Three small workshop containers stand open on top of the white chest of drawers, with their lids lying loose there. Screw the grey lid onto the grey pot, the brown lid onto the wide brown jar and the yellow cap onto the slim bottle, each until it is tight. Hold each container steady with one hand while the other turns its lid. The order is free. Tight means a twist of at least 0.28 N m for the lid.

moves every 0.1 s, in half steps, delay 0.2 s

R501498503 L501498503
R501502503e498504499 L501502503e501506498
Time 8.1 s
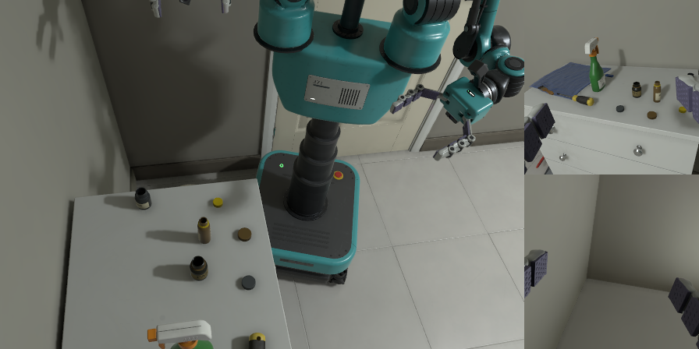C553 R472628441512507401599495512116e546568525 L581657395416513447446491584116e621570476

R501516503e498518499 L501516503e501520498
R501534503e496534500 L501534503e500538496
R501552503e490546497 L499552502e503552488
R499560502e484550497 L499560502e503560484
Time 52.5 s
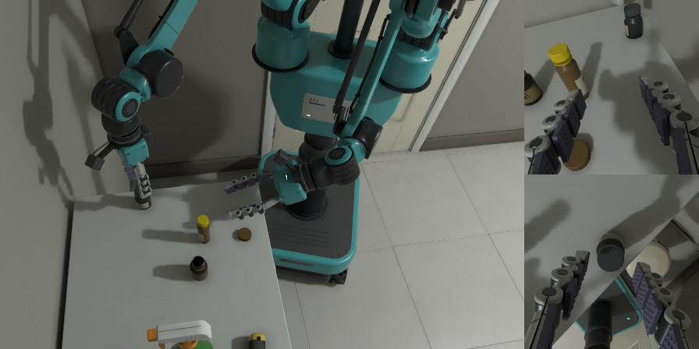C553 R441710398499600500435500576048e495601475 L497716389410542489487499599058e580613447

R555482525500478500500 L488486380497520505500
R579478530500474500500 L469486382497524505500
R599476529500468500500 L460488391497524505500
R613478520500462500500 L462490410499522506500
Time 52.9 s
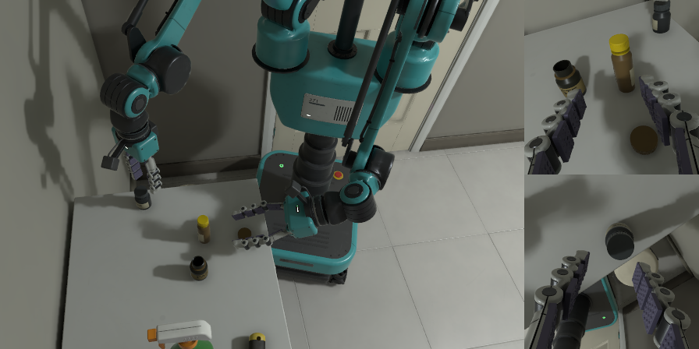C553 R446709400499600500421500562048e497599477 L499714369408540497496499600058e585619439

R620482505500458500500 L468492433497516505500
R621488490501454498503 L479494456
R620492479501454498500
R620496470501452498500 L497496492499500502500
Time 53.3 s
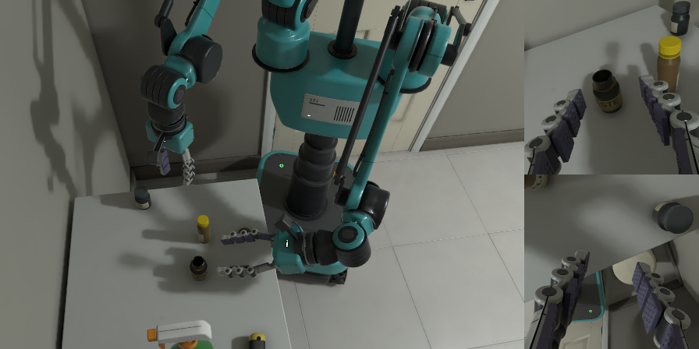C553 R464706402499600499410499543048e506593483 L493713354408538508509500600058e584633431

R616498463501452498500 L500496500
R612504453501452498500
R603510439500454500500
R593518430498456499500
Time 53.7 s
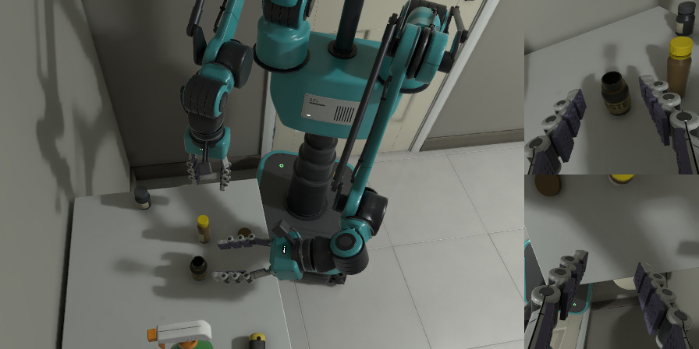C553 R483706397499600500401499517051e512592483 L492713352408537509510500600058e583636429

R578524423498462499500
R562524428499468497500
R543520443501476498500
R527512462500484500500
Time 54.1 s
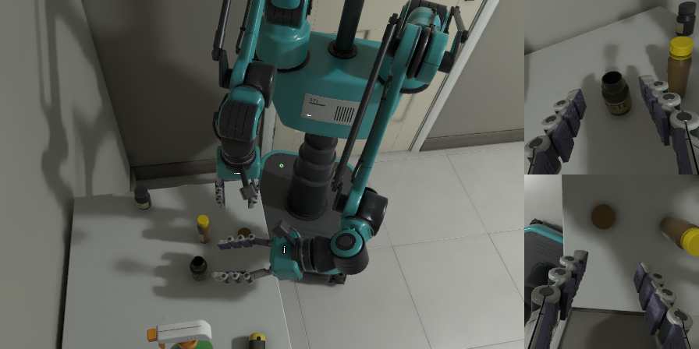C553 R498710385499600500400499493051e516595476 L492713352408537509509500600058e583636429

hold
hold
hold
hold
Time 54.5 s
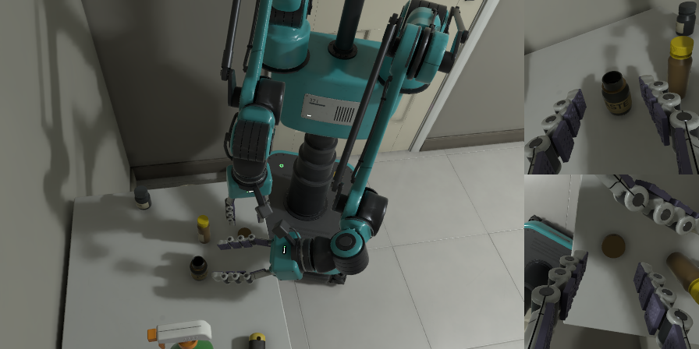C553 R502712378499600500401500483051e517599469 L492713352408537509509500600058e583636429

hold
R502496501
hold
R500496500
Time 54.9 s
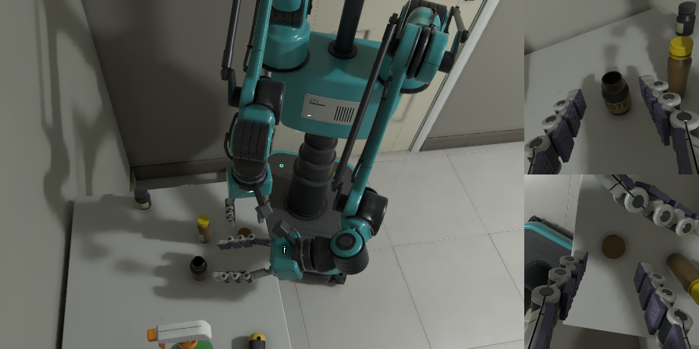C553 R502712378500600500401500483051e517599469 L492713352407537509509500600058e583636429

hold
hold
hold
hold
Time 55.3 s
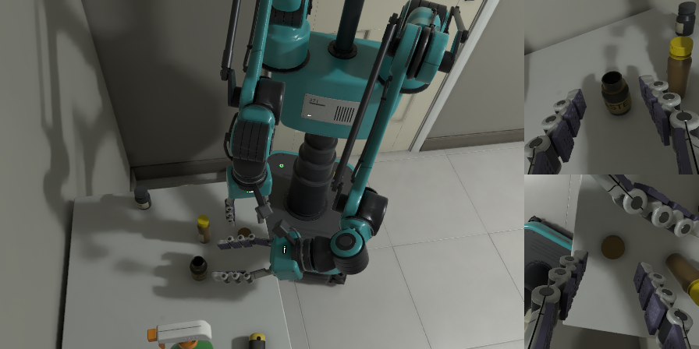C553 R502712378500600500401500483051e517599469 L492713352407537509509500600058e583636429

R501510503 L496516503
R499524502 L487536505
R500546500 L471556506500502500500
R498560499499502497500 L455564505
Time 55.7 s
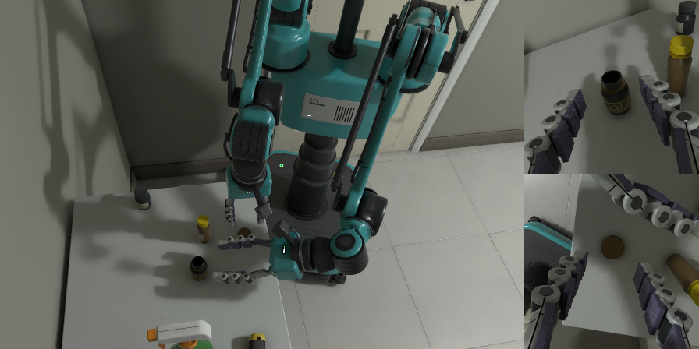C553 R502713378500600500401500484051e517599468 L492714352408537509509500600058e583637429

R500564500 L448556506
R499558502500502500495 L450544507501500498497
R501544503500500500500 L459526507
R504530502 L470514507
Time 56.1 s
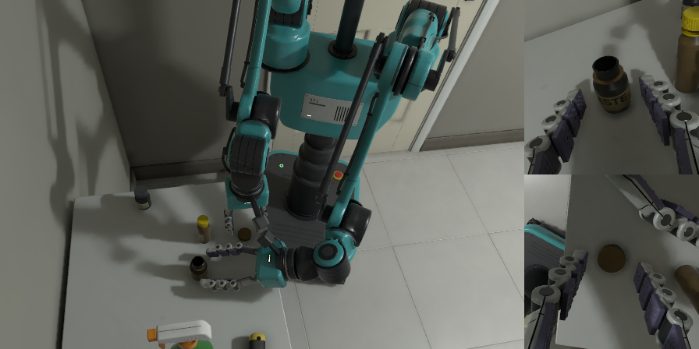C553 R502723378501600500401501484051e516603464 L484725353408537510510500599058e579646427

R504516502
L494500504
hold
hold
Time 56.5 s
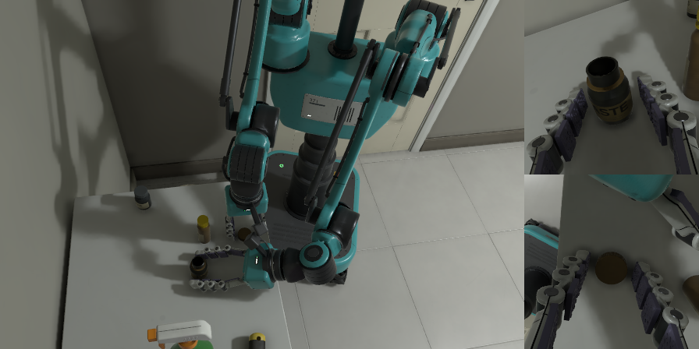C553 R502728378501600500401501484046e515606460 L479728353408538510510499599055e576650427

R501496503500500500460 L501496503499500502460
R501496503500500500460 L501496503499500502460
R501496503500500500460 L501496503500500500460
R502498501500500500467
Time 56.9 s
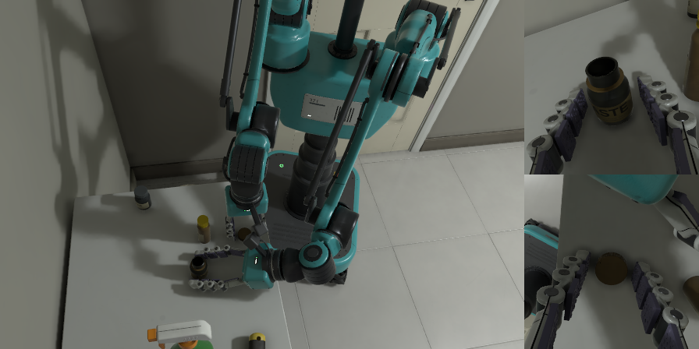C553 R502729378500600500401500484041e515606460 L479728354408537510510500599055e576650427

L502496501500500500460
hold
R502492501500498500500
R502484501500496500500
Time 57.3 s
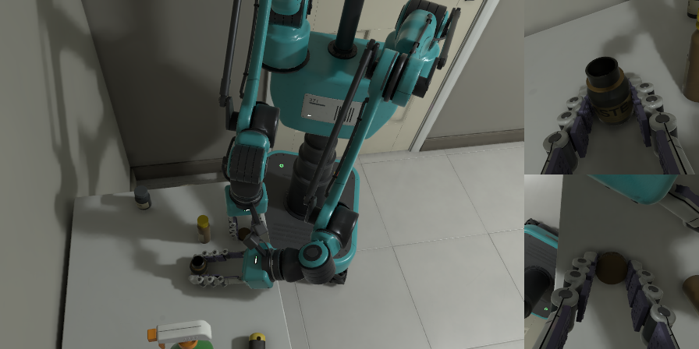C553 R502729378500600500401500484030e515606460 L479728354408537510510500599035e576650427

R500468500500488500500
R495446496500480500500
R489424490500472500500
R486402484499464502500
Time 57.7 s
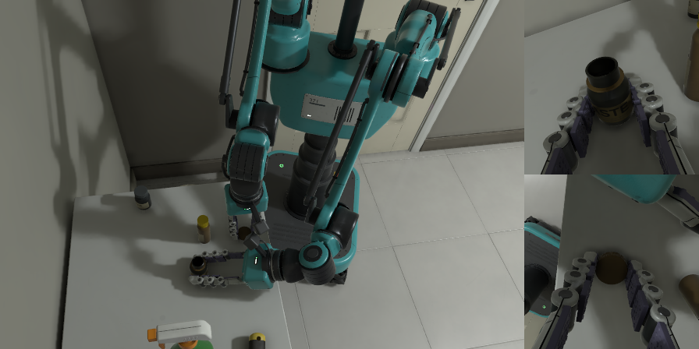C553 R502726378501600500402501480030e515605461 L479728353408537510510500599035e576651427

R476394477497460501500
R468398466497456501500
R456416454498456499500
R442440440500456500500
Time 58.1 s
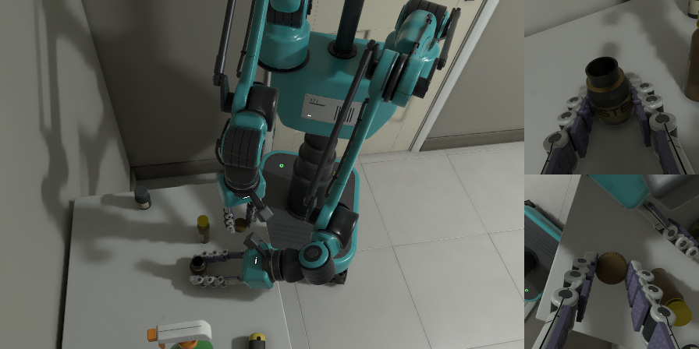C553 R498711374500600500408500461030e516601466 L479728353408537510510500599035e576651427

R432468429500458500500
R426498424499458502500
R431522428497462501500
R442536440497466501500
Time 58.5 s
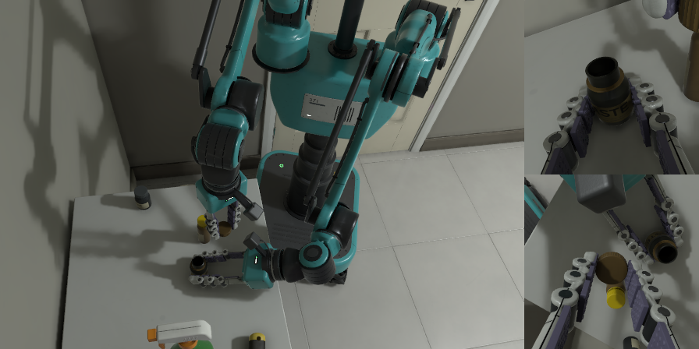C553 R489702364501600501420501440030e512604464 L479728353408537510510500599035e576651427

R459536457497474501500
R475530474497482501500
R488518488499476502500
R497508496499458502500
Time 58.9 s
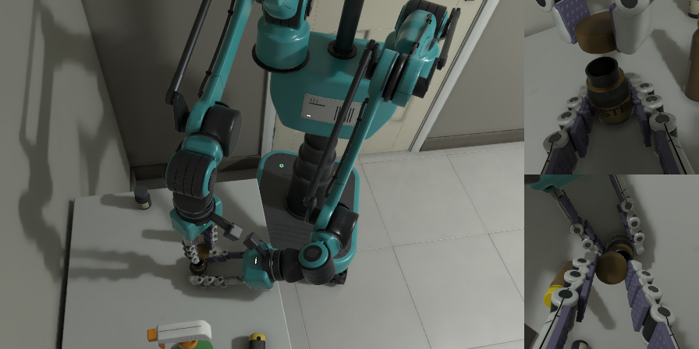C553 R479708355501600500433501426030e507614454 L479728353408537510510500599035e576650427

R500500500499428502500
R502498501498398499500
R502496501500376500500
R503496504500364500500
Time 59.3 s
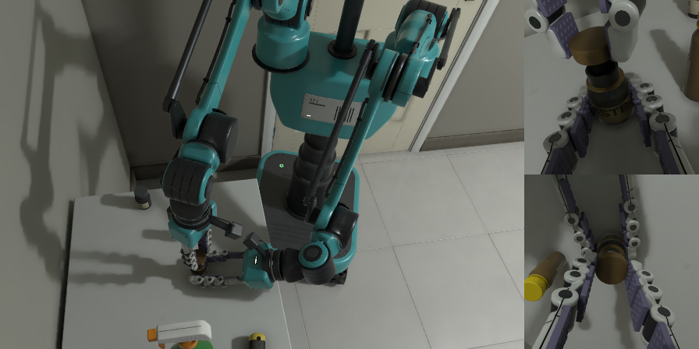C553 R478710353500600500456500410030e506617452 L479728353408537510510500599035e576650427

R503496504499370502500
R504496502498388499500
R504496502498420499500
R502496501500454500500
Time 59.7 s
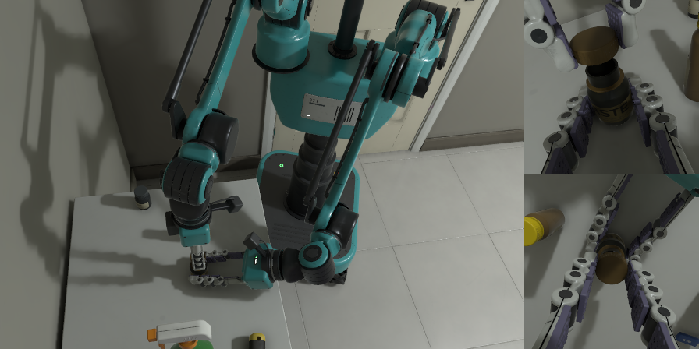C553 R478710354500600500527500404030e506617452 L479728353408537510510500599035e576650427

hold
hold
hold
hold
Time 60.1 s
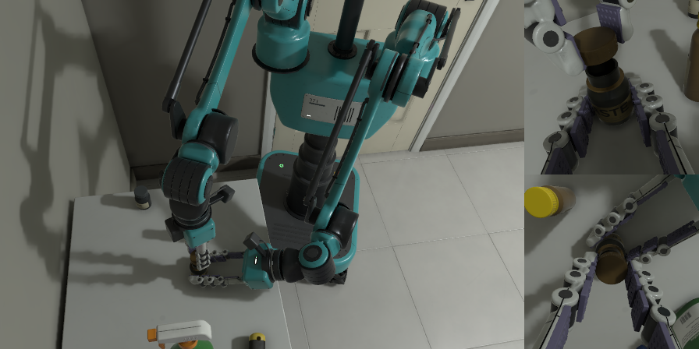C553 R478710353500600500553500415030e506617452 L479728353408537510510500599035e576650427

R503500504
R501504503
R501510503
R501514503
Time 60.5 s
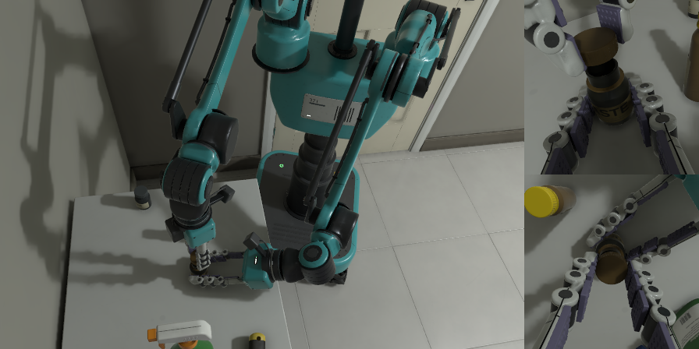C553 R478710354500600500553500415030e506617452 L479728353408537510510500599035e576650427

R501514503
R502514501
R502512501
R502510501
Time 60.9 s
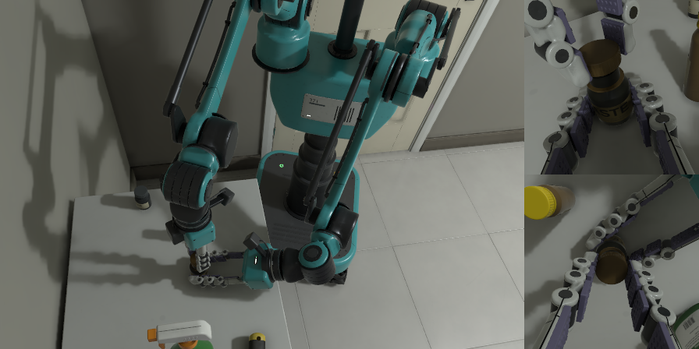C553 R478713354500600500553500415030e506618452 L479728353408537510510500599035e576650427

hold
R504500502
hold
hold
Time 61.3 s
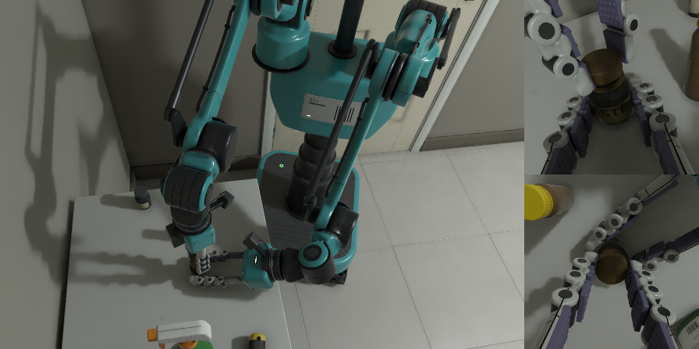C553 R477715354500600501553500415030e506619451 L479728353408538509510500599035e576650427

R504498502498518499500
R504498502498542499500
R504498502498574499500
R502498501498600499500
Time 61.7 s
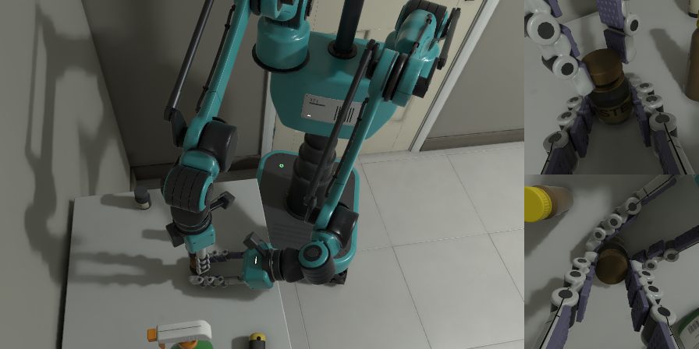C553 R478715354500600500549500413030e506619451 L479728353408537509510500599035e576650427

R502498501500620500500
R502498501500634500500
R502498501500640500500
R504498502500644500500
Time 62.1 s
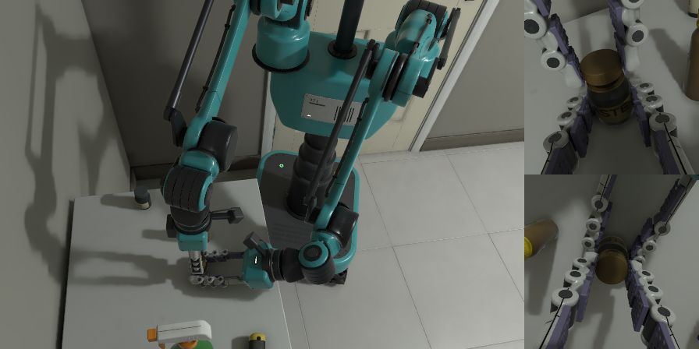C553 R478715354500600500495500400030e506619451 L479728353408537509510500599035e576650427

R504498502500644500500
R503498504500644500500
R503498504500644500500
R501498503500644500500
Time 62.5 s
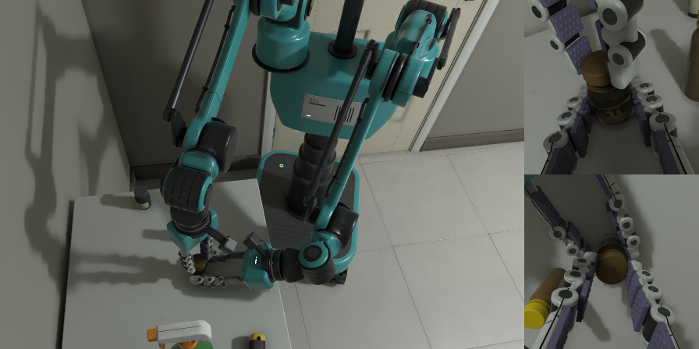C553 R478715354500600500424500435030e506619451 L479728353408537510510500599035e576650427

R502498501500644500500
R502498501500644500500
R504498502500646500500
R504498502500646500500
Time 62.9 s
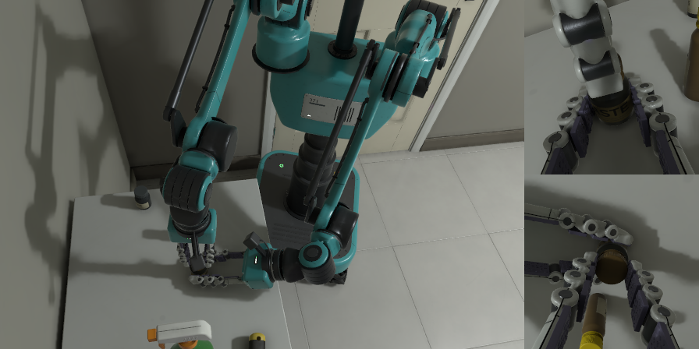C553 R477715354500600500401500512030e506619451 L479728354408537510510500599035e576650427

R503498504500644500500
R503500504500644500500
R503500504500644500500
R504500502501644498500
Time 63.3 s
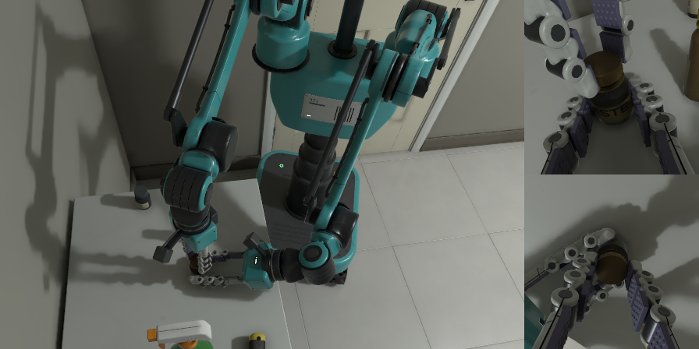C553 R477715354500600500441500581030e506619451 L479728353408537510510500599035e576650427

R504500502501644498500
R504500502501642498500
R504500502501632498500
R504500502500618500500
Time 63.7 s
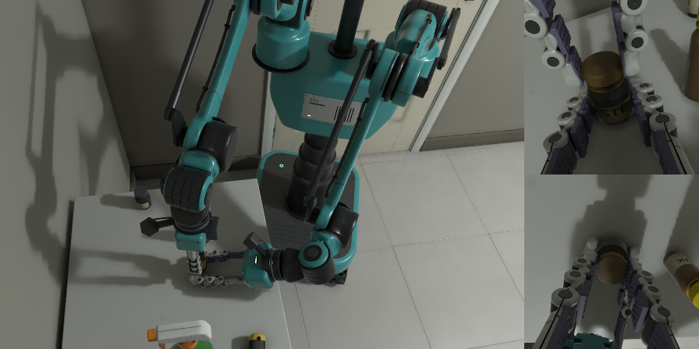C553 R477715354500600500519500598030e506619451 L479728354408538510510500599035e576650427

R504498502500596500500
R504498502500576500500
R504498502501558498500
R504498502499542497500
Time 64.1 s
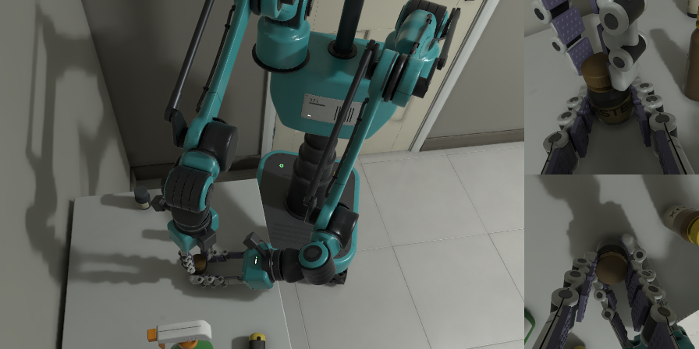C553 R477715354500600500575500567030e506619451 L479728354408537510511500599035e576651427

R504498502499526497500
hold
L502496501
hold
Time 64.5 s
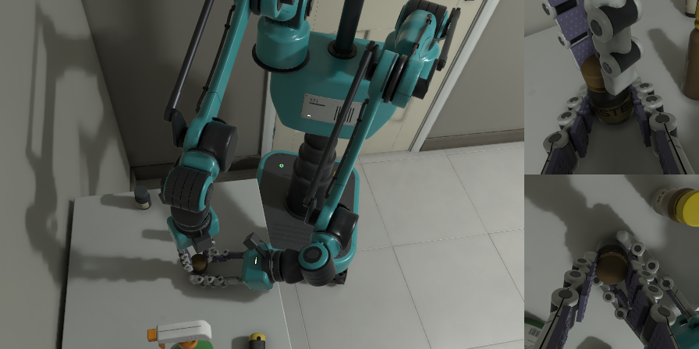C553 R478715354500600500587500550030e506619451 L479728354408538512512500599035e576651427

hold
R502498501500506500520 L502496501500494500524
hold
hold
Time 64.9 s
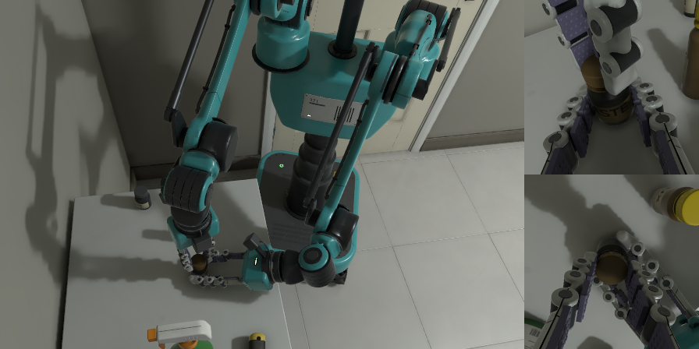C553 R478715354500600500587500549030e506619451 L479728354408538512513500599035e576652427

hold
hold
R504496502
R504494502 L505494503
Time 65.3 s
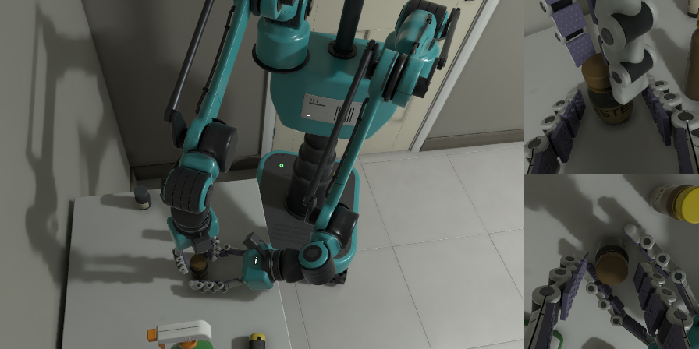C553 R478716354500600500588500547050e506619451 L479728353408538510511500599059e576650427

R504486502 L511490501
R503472504497500501500 L524480501
R504454506495500502500 L539468497
R505434509489500504500 L555452496
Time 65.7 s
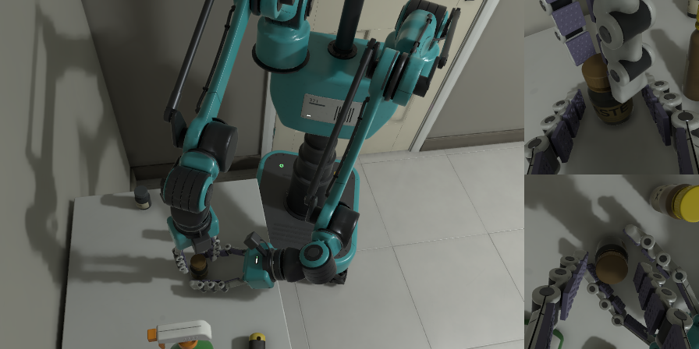C553 R478715354500600500588500547050e506619451 L480727353408538510510500599059e576650427

R505416512482500505500 L569438496
R506408514478500505500 L573428496
R505410516477500506500 L571424497
R505424513479500506500 L560430496
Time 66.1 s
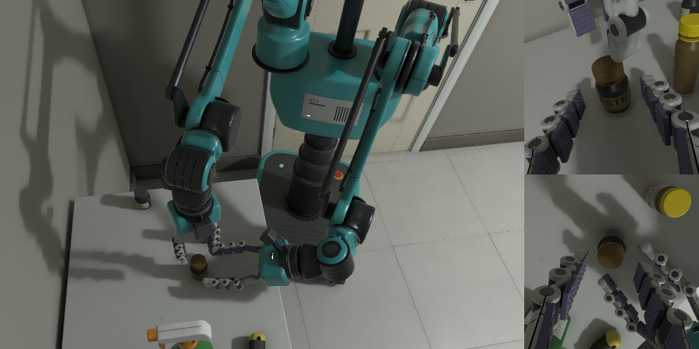C553 R478705355498600494588504547050e507612456 L488720353408538510510500599059e580643428

R504444511484500505500 L544446497
R504464506489500504500 L528464498
L513480500
hold
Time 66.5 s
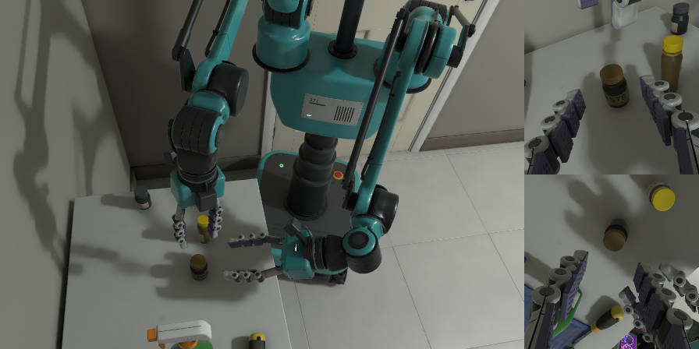C553 R479693357495598483588512546050e510602466 L498710352408538509510500599059e586633430

hold
hold
hold
hold
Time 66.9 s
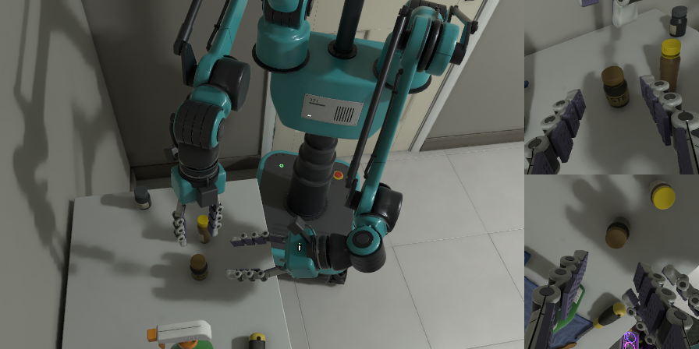C553 R479692357495598481588514545050e510601468 L499708352408538510510500599059e587632430

hold
hold
hold
hold
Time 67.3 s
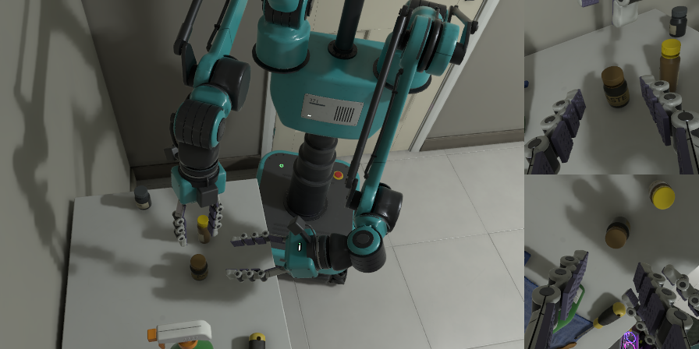C553 R479692357495598481588513545050e510601468 L499708352408538510510500599059e587632430

hold
hold
hold
hold
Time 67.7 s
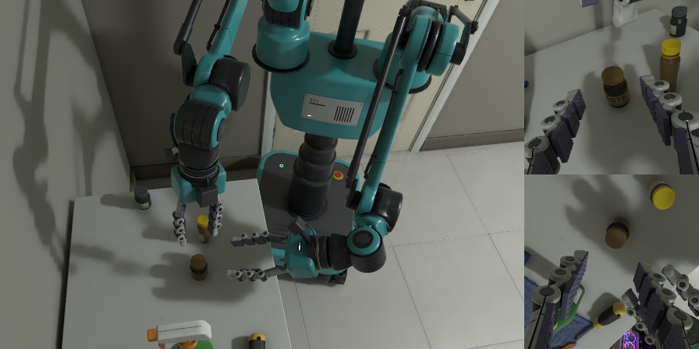C553 R479692357495598481588513545050e510601468 L499708352408538510510500599059e587632430

hold
hold
hold
hold
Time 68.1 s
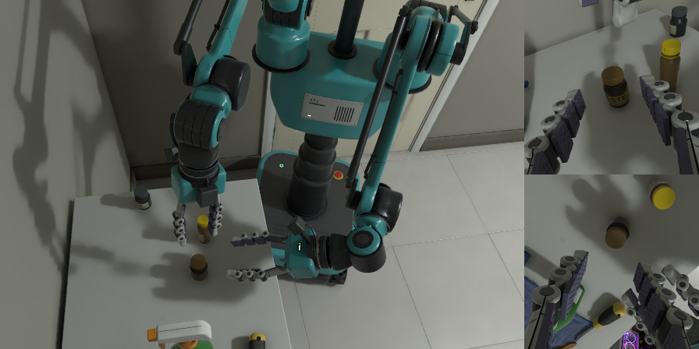C553 R479692357495598481588513545050e510601468 L499708352408538510510500599059e587632430

done
